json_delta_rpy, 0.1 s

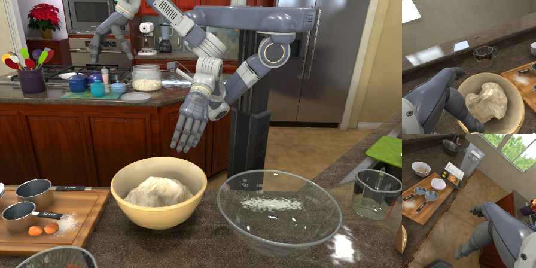R 530 -98 1329, 0 14 -99, 71 -70 -10, 96, tips 15 -12 123, 21 106 124, 4 106 125, -13 107 122, -28 104 102. L 530 215 1150, 38 -16 -91, -66 -74 -14, 96, tips 14 23 117, 21 -117 118, 4 -118 119, -13 -118 115, -28 -113 96. Camera 982 764 1479, -65 -65 -40, -71 70 2

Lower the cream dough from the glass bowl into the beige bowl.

{"left": {"position": {"x": -8.3, "y": -0.2, "z": 7.6}}}
